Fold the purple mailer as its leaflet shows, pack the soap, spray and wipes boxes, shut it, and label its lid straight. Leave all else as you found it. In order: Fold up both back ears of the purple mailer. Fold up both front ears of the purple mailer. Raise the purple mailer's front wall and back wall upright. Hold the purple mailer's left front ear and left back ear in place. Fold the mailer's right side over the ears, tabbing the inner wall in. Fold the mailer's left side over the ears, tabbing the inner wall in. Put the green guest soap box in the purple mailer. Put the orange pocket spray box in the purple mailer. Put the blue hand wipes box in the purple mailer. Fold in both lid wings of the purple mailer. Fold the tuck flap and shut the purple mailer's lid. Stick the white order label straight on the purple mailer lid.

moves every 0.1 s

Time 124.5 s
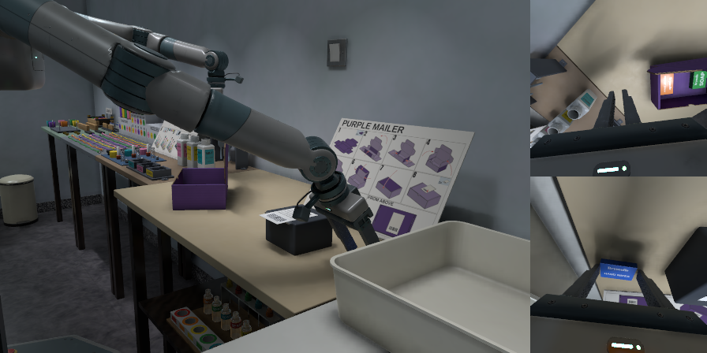C513 R553593470547584526452499588087e444500438 L454553655500600501506501400018e376466686

hold
R499498500500500500496
hold
R499498500500500500496
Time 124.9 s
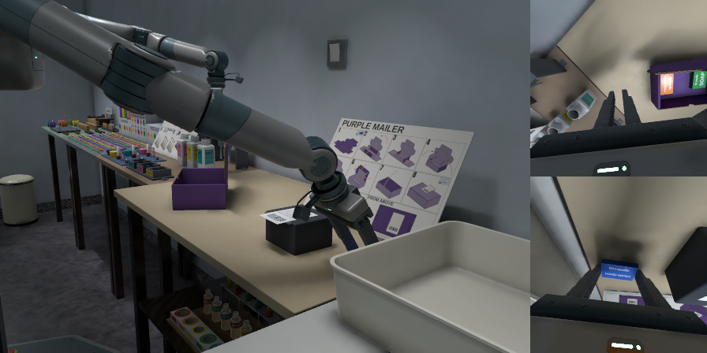C513 R553593470547584527452499588080e444500438 L454553655500600501506501400018e376466686

hold
R498498500499500500496
hold
hold
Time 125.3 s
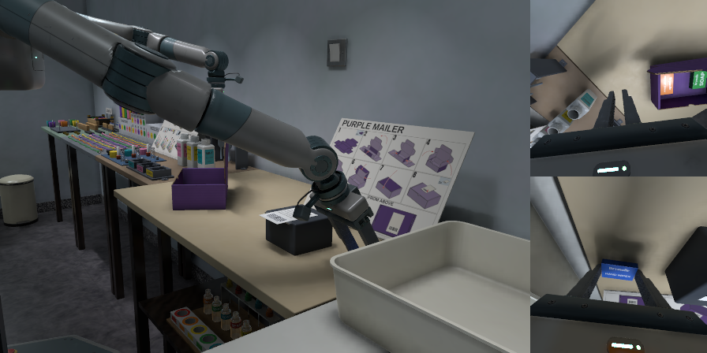C513 R553593470547584526452500588078e444500438 L454553655500600501506501400018e377466686

hold
hold
R498491501
R498483501
R495466503
